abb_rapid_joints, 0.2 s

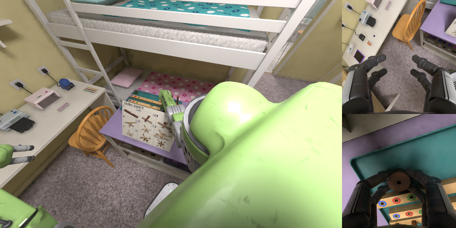R joints 36 39 11 24 26 -88 -15, 519 -516 22, 0 0 -100, 100 9 0, 25, tips 19 -20 146, 18 21 146, -18 21 145, -18 -22 146. L joints 0 -9 89 58 48 -131 97, 600 193 448, 57 0 -82, -54 -75 -38, 56, tips 18 36 146, 18 -36 146, -18 -36 146, -18 36 146. Torso joints 779. Base. Head -50 52. Camera 82 -59 859, 39 -47 -79, -77 -64 0
T_ROB_R: MoveAbsJ [36.1,39.1,10.8,24.0,26.0,-88.0,-15.3], vmax, fine, tool0;
T_ROB_R: g_MoveTo 24.6;
T_ROB_R: Set_thumb [19.2,-20.0,145.8];
T_ROB_R: Set_index [18.4,20.6,145.5];
T_ROB_R: Set_middle [-18.4,21.0,145.4];
T_ROB_R: Set_ring [-18.4,-21.6,145.7];
T_ROB_L: MoveAbsJ [-0.4,-8.6,89.4,58.5,47.6,-131.4,96.8], vmax, fine, tool0;
T_ROB_L: g_MoveTo 55.5;
T_ROB_L: Set_thumb [18.4,35.6,146.3];
T_ROB_L: Set_index [18.4,-36.0,146.1];
T_ROB_L: Set_middle [-18.4,-36.0,146.1];
T_ROB_L: Set_ring [-18.4,35.9,146.1];
Set_torso [779.3];
Set_base [0.0,0.0,0.0];
Set_head [-50.2,52.0];

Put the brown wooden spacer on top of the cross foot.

T_ROB_R: MoveAbsJ [36.0,37.9,12.3,24.6,26.5,-89.2,-14.8], vmax, fine, tool0;
T_ROB_R: g_MoveTo 10.5;
T_ROB_R: Set_thumb [18.2,-12.1,143.3];
T_ROB_R: Set_index [18.4,8.1,142.0];
T_ROB_R: Set_middle [-18.4,9.0,142.0];
T_ROB_R: Set_ring [-18.4,-8.1,142.2];
T_ROB_L: g_MoveTo 55.8;
T_ROB_L: Set_index [18.4,-36.3,146.1];
T_ROB_L: Set_middle [-18.4,-36.3,146.1];
T_ROB_L: Set_ring [-18.4,36.3,146.1];
Set_base [-0.1,0.0,0.0];
